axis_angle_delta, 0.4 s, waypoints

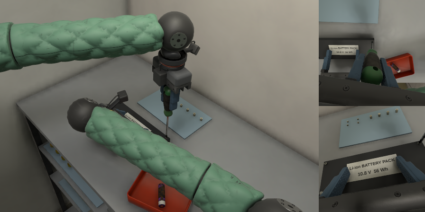R 826 -84 56, 61 -45 -65, -60 -80 0, 100. L 793 -197 192, -1 0 -100, -76 -65 0, 32. Base. Camera 208 -237 698, 74 8 -67, 14 -99 4

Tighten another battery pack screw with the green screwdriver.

right position: 0.0 -0.1 -0.5; rotation: 0.67 -0.62 0.40 0.1
left position: 0.0 -0.1 -0.5; rotation: 0.00 0.00 -1.00 53.3; gripper: 0.0
base: 0.0 0.0 0.0
